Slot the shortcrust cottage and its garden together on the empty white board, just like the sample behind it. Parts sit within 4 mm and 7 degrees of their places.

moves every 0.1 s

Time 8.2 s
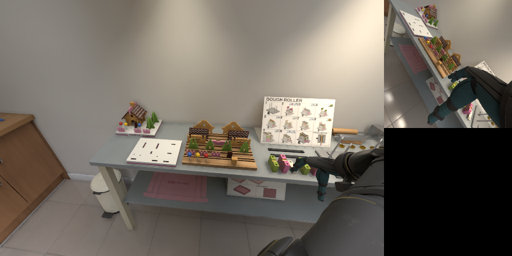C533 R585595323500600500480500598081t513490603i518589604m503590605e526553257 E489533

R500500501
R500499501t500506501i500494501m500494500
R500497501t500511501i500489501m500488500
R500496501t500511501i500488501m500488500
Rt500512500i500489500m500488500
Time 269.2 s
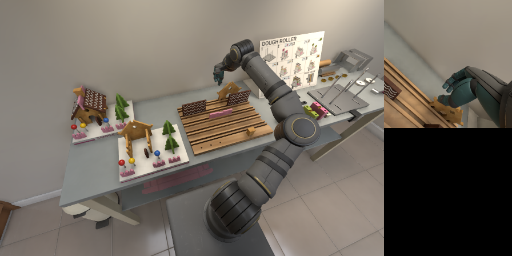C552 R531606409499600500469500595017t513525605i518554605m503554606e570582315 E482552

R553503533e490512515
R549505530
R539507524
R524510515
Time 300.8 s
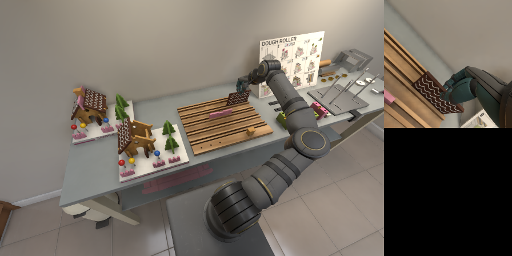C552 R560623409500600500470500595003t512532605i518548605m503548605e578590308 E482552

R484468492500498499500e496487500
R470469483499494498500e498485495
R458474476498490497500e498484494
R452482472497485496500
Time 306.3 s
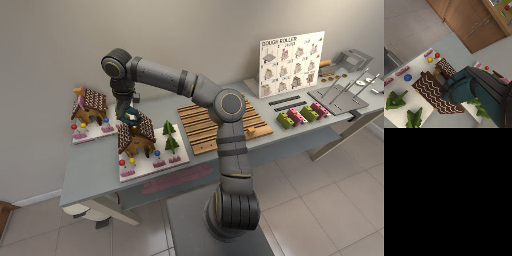C552 R448605343543589515416546470003t512532605i518548605m503548605e522572328 E482552

R500505500
R501505500
R501505500
R501505501
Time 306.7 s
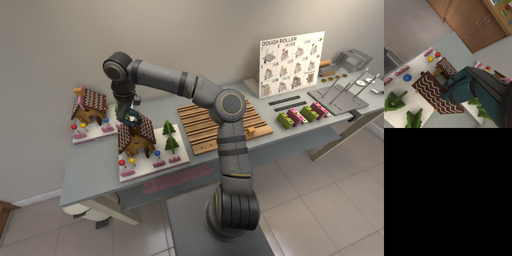C552 R448607343543589515416546470003t512532605i518548605m503548605e522572329 E482552

R500505501
R501504500
R501502500
hold
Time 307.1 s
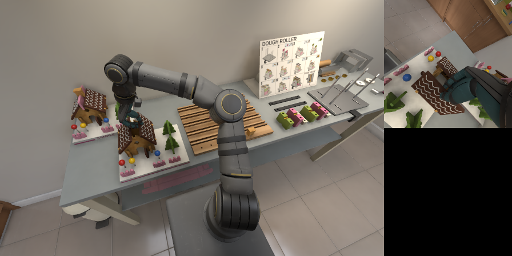C552 R448608343543589515416546470003t512532605i518548605m503548605e522573329 E482552

hold
Rt500507498i499496499m501497499
Rt499500500i500499500m500499500
Rt500499500i500501500m500501500
Rt500499500i500502500m500502500
Rt500498500i500503500m500503500
Rt500498500i500503500m500503500
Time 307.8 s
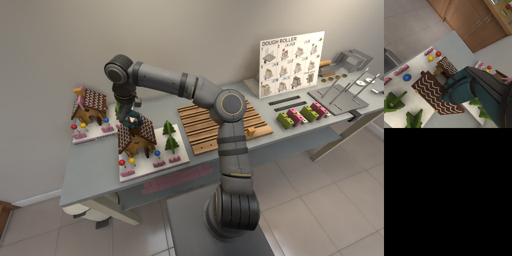C552 R448608343543589515416546470008t512530605i518550605m503550606e522573329 E482552

hold
hold
hold
hold
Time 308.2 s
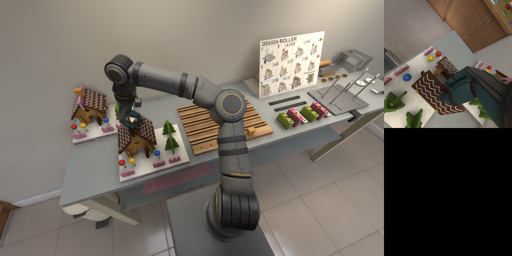C552 R448608343543589515416546470012t512528605i518552605m503552606e522573329 E482552

R501500500499500503500t500498500i500501500m500502500
R503500501497500508500
R504501502496500513500t501496500i500503500m500502500
R505501502495501516500e528515507
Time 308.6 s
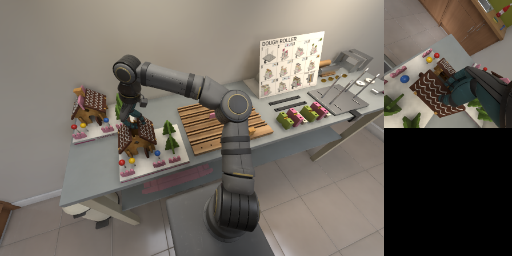C552 R448609344533593512412536469016t512525605i518554605m503554606e527574330 E482552

R504501502494501516500t501496500i500504500m500502500
R504502501494501516500
R504503501494500516500t500497500i500503500m501503500
R504504501494500516500i500501500
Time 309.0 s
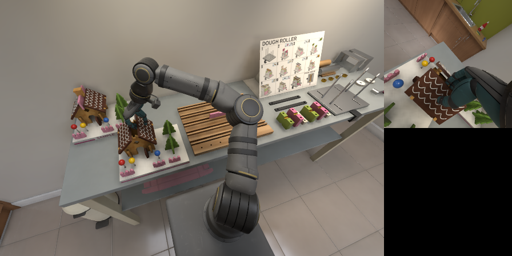C552 R449610344514599505406515468023t512522605i518558605m503557606e537580332 E482552

R503504501495500516500t500497500i500501500m500503500
R502504501495501515500
R502504501495501514500t500497500i500502500m500503500
R502504501495501513500
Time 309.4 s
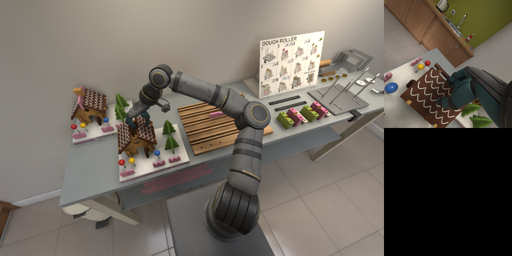C552 R449611344495600498405495469028t512519605i518560605m503560606e545588333 E482552

R502505501496501513500t500497500i500503500m500503500e517525501
R502506501496501512500
R500504500497500510500
R498499499
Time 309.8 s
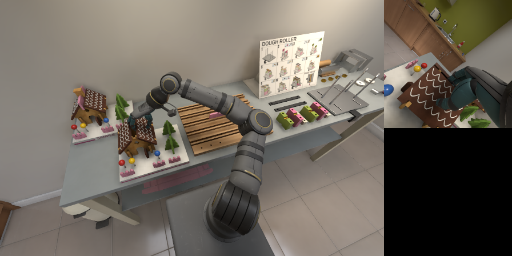C552 R448613344481598494407480470033t512517605i518562605m503562606e551597333 E482552

R495494498
R494491498
R494488499
R497484499
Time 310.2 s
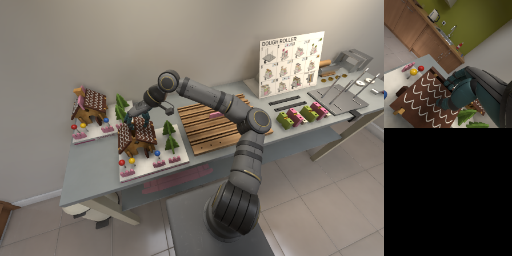C552 R446610343480598494407480470033t512517605i518562605m503562606e549596333 E482552

R502480501500501500500
R509477504
R521480510499505499500
R535489517499510499500e524499489
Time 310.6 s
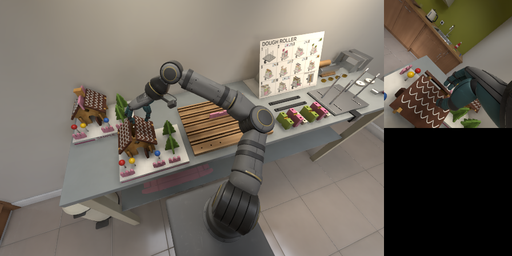C552 R451603345481598494406480473033t512517605i518562605m503562606e550592332 E482552

R543500521499515498500t500507500i500495500m500494500e534503484
R543507521499519498500e537504480
R539510519498521497500t500507500i500494500m500494500
R537512518498522497500t500502499i500499499m500499499
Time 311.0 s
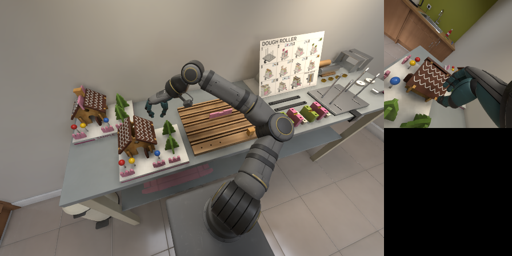C552 R466605353482598497402482497020t512523605i518557605m503556606e563593325 E482552

R536512518499521496500t501506498i499496499m500497499
R536512518499521496500t500501500i500497500
R536511517498521497500t500503500i500499500m500499500e523497476
R536511517498522497500t501506498i500497499m500498499e521496475
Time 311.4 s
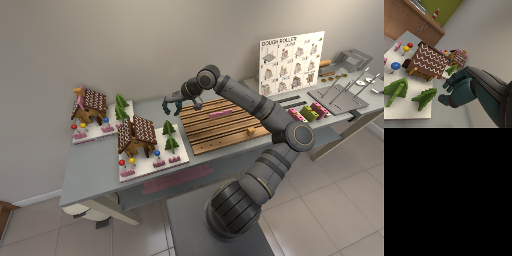C552 R479609359486599499404486524015t513526604i518554605m503554605e573591316 E482552

R536511518499522497500t501513496i499493498m500496499e519496475
R535512518499522497500t500497501i500500501m500499501
R535511518499521497500m500501501
R535512518498521497500
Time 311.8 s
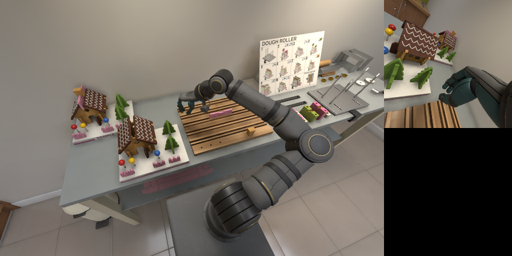C552 R492614366489599501414490549014t513527604i518553605m503553605e579589307 E482552

R536511518498522497500i500501500
R536512518498522497500e508491480
R536511518499522496500e506491482
R535512518499521496500
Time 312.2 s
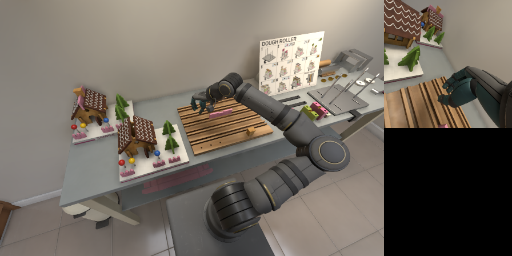C552 R506618372493600501430494571016t513525605i518553605m503554605e582586300 E482552

R535512518499521497500
R535512518499521497500
R537512518499522497500
R539512520499522497500
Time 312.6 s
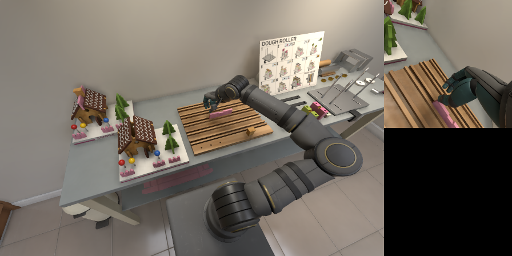C552 R519623379497600501452498588016t513525605i518553605m503554605e582582295 E482552

R541514521499520497500e499494495
R543516522499515497500e501502499
R535514518499510498500
R521508511
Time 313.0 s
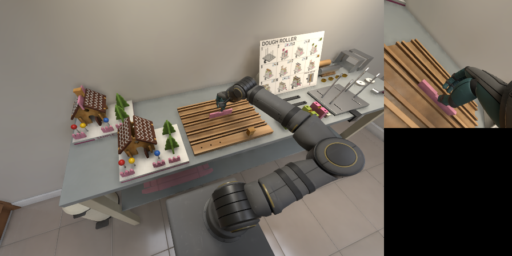C552 R533628386500600500468500595016t513525605i518553605m503554605e583581293 E482552

hold
hold
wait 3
R499500500
R498500500
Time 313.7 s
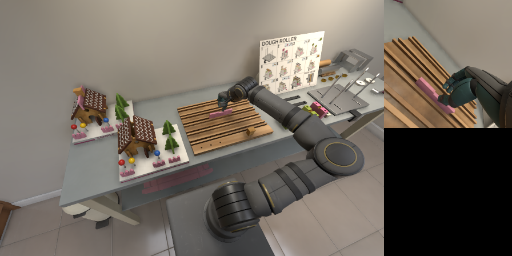C552 R534628386500600500469500595016t513525605i518553605m503554605e583581293 E482552

hold
hold
hold
R502506501
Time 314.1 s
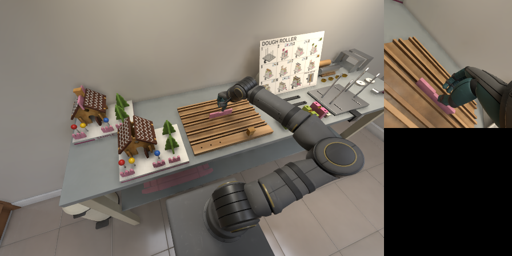C552 R534628386500600500469500595016t513525605i518553605m503554605e582581294 E482552

R504510502
R504510502
hold
hold
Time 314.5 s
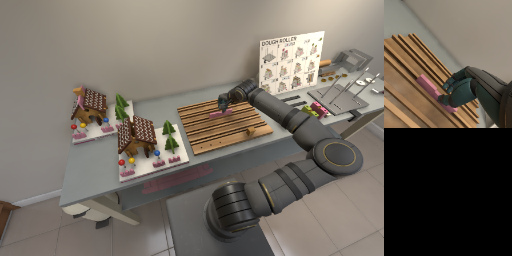C552 R535631386500600500469500595016t513525605i518553605m503554605e583582294 E482552

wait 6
R498506500
R497512500t500504500i500498500m500497500
R497516500t500507500i500495500m500495500
R499515500m500495500
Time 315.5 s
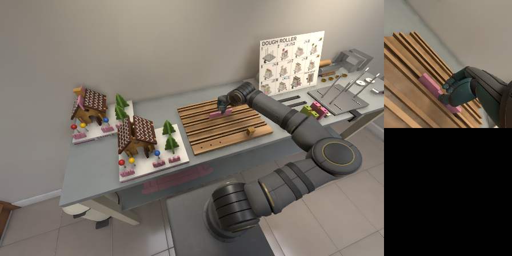C552 R534634386500600500469500595011t513528605i518552605m503552605e583582294 E482552

R500510500t500506500i500495500m500495500
Rt500506500i500495500m500495500
Rt500504498i500498499m500499499
Rt501509496i500496498m500498498
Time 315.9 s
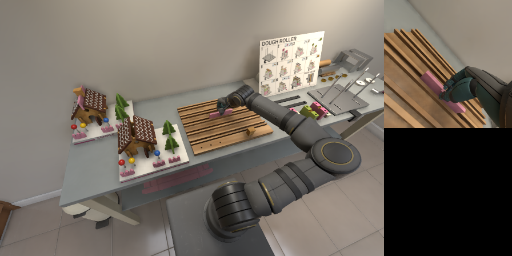C552 R534637386500600500469500595005t513531606i518548606m503548606e583583294 E482552

Rt501514494i499493497m501497498
Rt501514495i499492497m501496498
Rm501495498
R500496501m500495498
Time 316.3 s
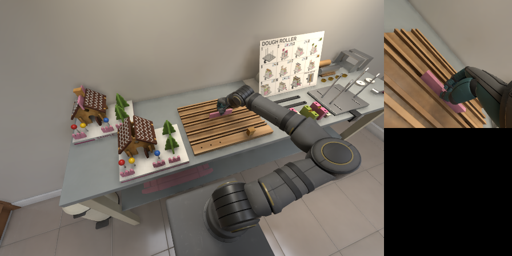C552 R534637386500600500469500595003t513533604i517548605m504549605e583583294 E482552

R500490501i500491497e500500500
R495480499e499497499
R488469495500498500500
R477465489500494500500
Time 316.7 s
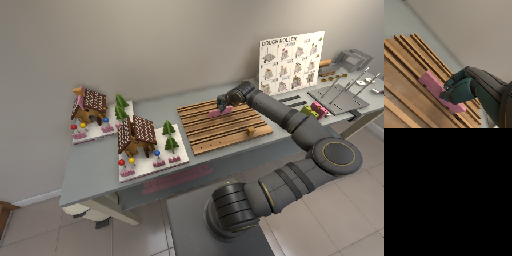C552 R533631386500600500468500595003t513532604i518548605m503549605e583582294 E482552

R465467483500488500500
R458474480500482500500e497498506
R456481480500479500500e498504510
R459485482500478500500e498507513
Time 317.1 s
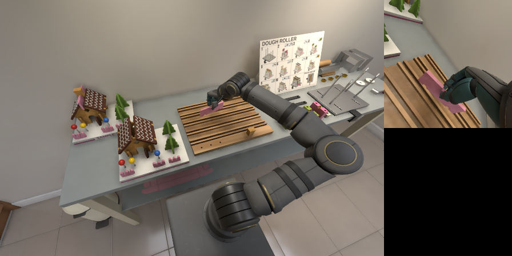C552 R519620379500600500451500587003t513532604i518548605m503549605e581580295 E482552

R460487482499478500500
R461487482499478501500
R461488481500478501500
R461488481500478501500
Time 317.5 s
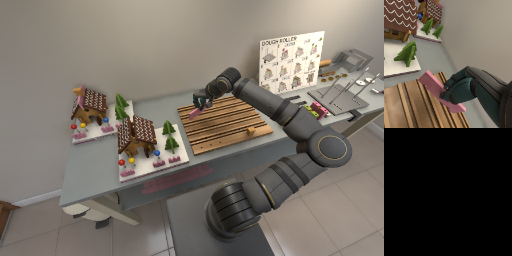C552 R506616373500600500431500573003t513532604i518548605m503549605e579581301 E482552

R461488482500478500500e489505523
R461487482499478500500
R461487482500478500500
R461487482500478500500
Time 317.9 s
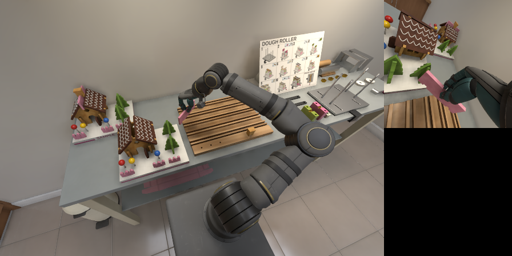C552 R490611365500600500412500548003t513532604i518548605m503549605e575583309 E482552

R461488482500478500500
R461488482500478500500e477502526
R461487482500478501500e475502525
R461487482500479501500e472502525
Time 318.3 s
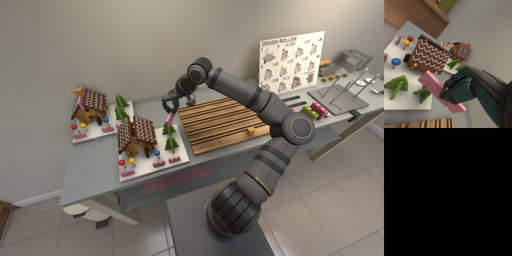C552 R476607359500600500402500521003t513532604i518548605m503549605e567583318 E482552

R461488481499479500500
R461488481499478500500
R461488481500478500500
R459487481500478500500t502513495
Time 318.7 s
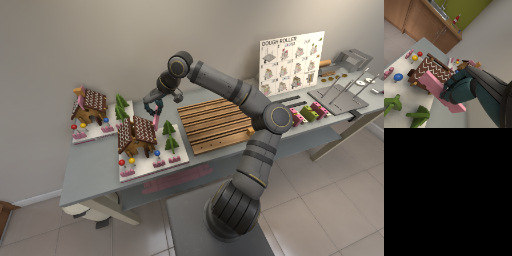C552 R463603352501600500400501497003t513532604i518548605m503549605e555582326 E482552

R455485479500479500500
R454486478500483501500e453496514
R457488479500489501500
R468495484500494501500
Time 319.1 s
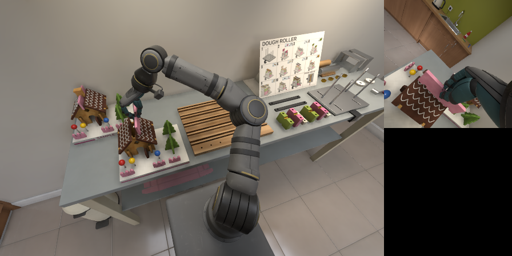C552 R445598344501600500404500472003t513532604i518548605m503549605e538580331 E482552

R481503491
R493507497
R499505500500500500500
hold
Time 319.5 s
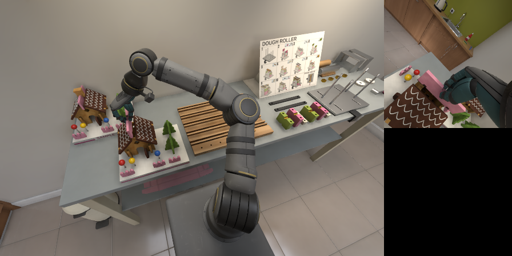C552 R440599341500600500405500470003t513532604i518548605m503549605e535580332 E482552

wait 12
R501500500
hold
hold
R501499500
hold
hold
R501501500500500501500
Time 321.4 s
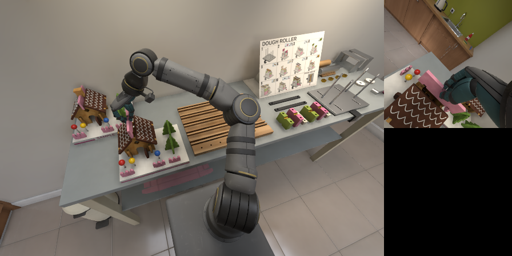C552 R441599341500600500405500470003t513532604i518548605m503549605e535580332 E482552

R501502500500499501500
R502503500500499502500
R502502500500499502500
R502503501
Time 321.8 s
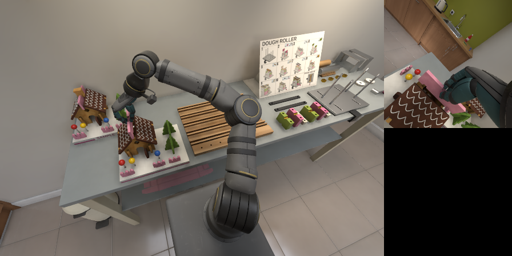C552 R441600341498600500405498469003t513532604i518548605m503549605e536581332 E482552

R501504501
R500506501
R500506500
R501506500
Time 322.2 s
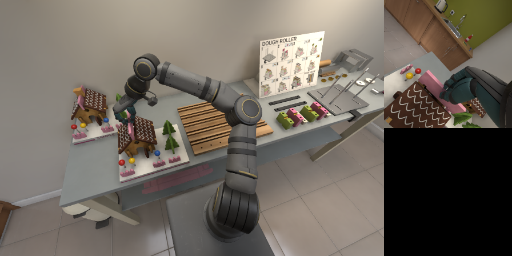C552 R441602341498600500405498468003t513532604i518548605m503549605e537582332 E482552

R501505500
R501505500
R500505500
R500506500
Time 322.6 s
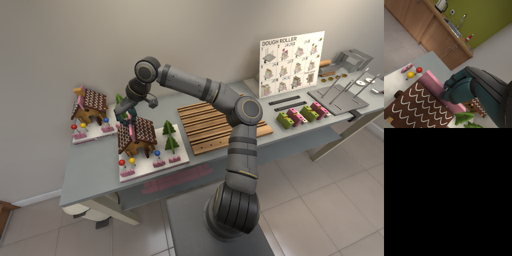C552 R441604341498600500405498468003t513532604i518548605m503549605e538583333 E482552

R500506500
R501506501t502512496i499491496
R501505501
R501505500
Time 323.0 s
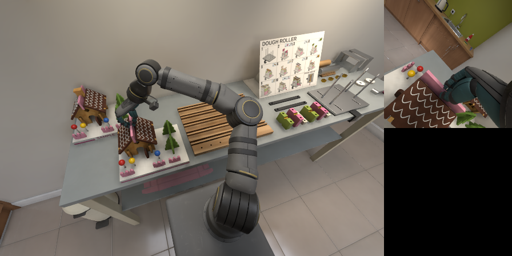C552 R441607341498600500405498468003t513532605i518548605m503548605e538583333 E482552

R501505500
hold
hold
hold
R500501500t501507498i500496498m500498499
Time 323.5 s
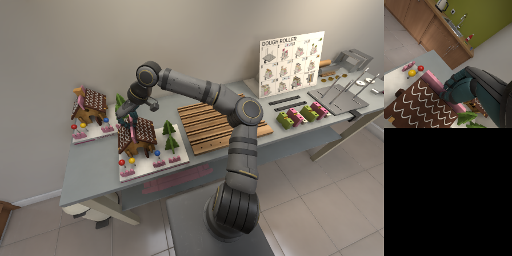C552 R441608341498600500405498468003t513532605i518548605m503548605e538584333 E482552

Rt500499500i500499500m500499500
Ri500501500m500501500
Rt500498500i500502500m500502500
Rt500498500i500502500m500503500
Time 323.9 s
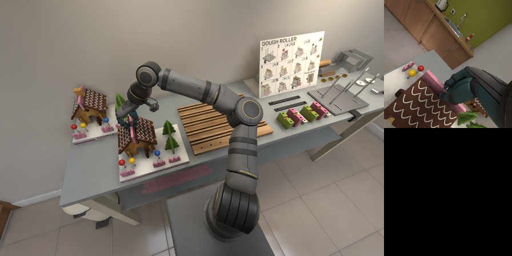C552 R441608341498600500405498468007t513530605i518549605m503549605e538584333 E482552

Rt500498500i500503500m500503500
Rt500494500i500505500m500504500
Rt500493499i500503500
Ri500503500
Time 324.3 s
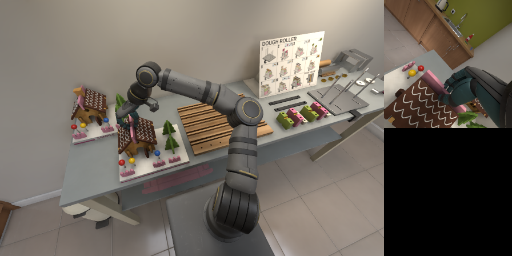C552 R441608341498600500405498468015t513525605i518553605m503553605e538584333 E482552

Rt500498499
R501496500t500501500
R501490500e497500501
R503482501
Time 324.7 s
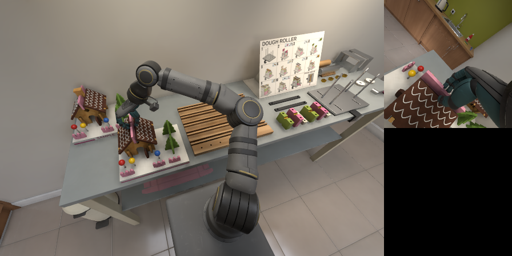C552 R441607341498600500405498468018t513524604i518554605m503554605e538584333 E482552

R508476501
R521477503500503500500
R537485505500506500500
R549496506499511500500t500493500i500507500m500507500
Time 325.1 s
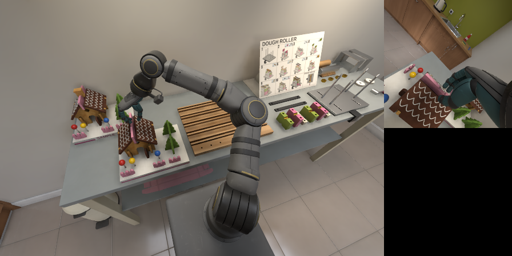C552 R448600342498600500404498472017t513525604i518555605m503554605e543582331 E482552

R555505506499515500500m500508500e553507481
R555510507499519499500t500494500m500506500e553509476
R553511507500520499500e550509472
R550511506500521499500
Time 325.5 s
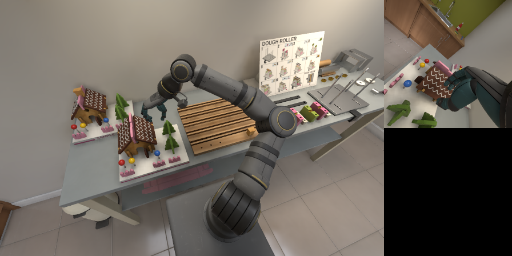C552 R467602344498600500400498493031t513518604i518561605m503561605e562584323 E482552

R549511506500521500500
R549512506499521499500
R549512507499521499500
R549512507499521499500e531510460
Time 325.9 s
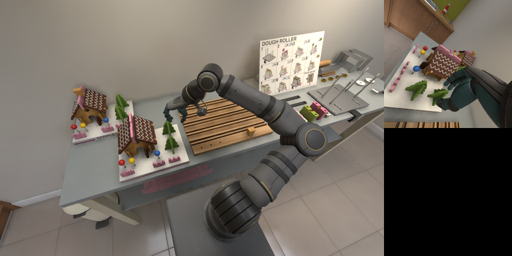C552 R485606347498600500402498520031t513518604i518561605m503561605e577587309 E482552

R549512506500521499500e528512459
R549511506500521499500
R549511506500522499500
R549511507499522499500
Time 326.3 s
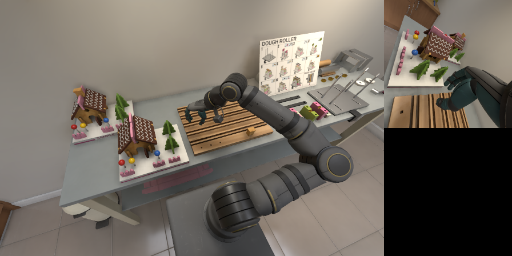C552 R503611349499600501411499545031t513518604i518561605m503561605e586591294 E482552

R549512507499521500500
R549512507500521500500
R549512507500521499500e507510462
R549511507500521499500
